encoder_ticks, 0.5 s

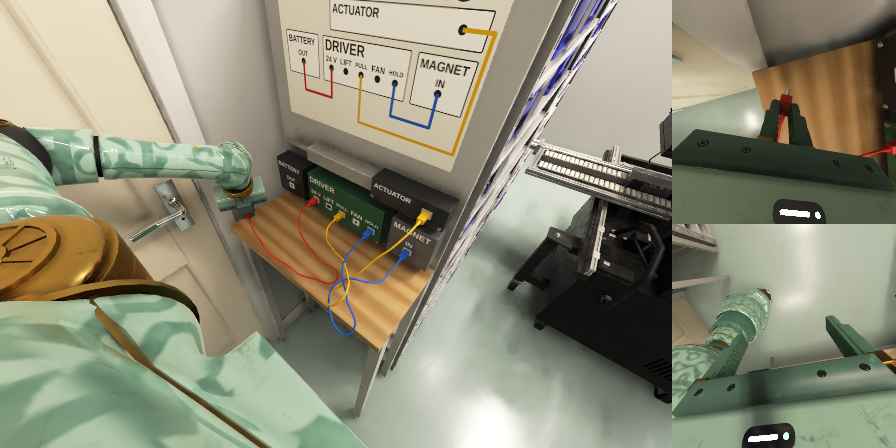R joints 25 145 -35 141 142 -61 28, 223 -411 260, 0 0 -100, 0 -100 0, 110. L joints 92 95 -111 109 81 -77 110, 344 576 74, 16 32 -93, 89 -46 -1, 14. Torso joints 393. Base. Head 41 45. Camera 109 53 552, 53 46 -71, 66 -75 0
2335,3695,1648,3656,3663,1352,2365,110,3094,3127,784,3292,2970,1168,3299,14,393,0,0,2048,2514,2560

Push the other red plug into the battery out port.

2338,3697,1648,3656,3666,1349,2363,110,3145,3148,756,3265,2984,1274,2963,0,392,0,0,2048,2514,2560
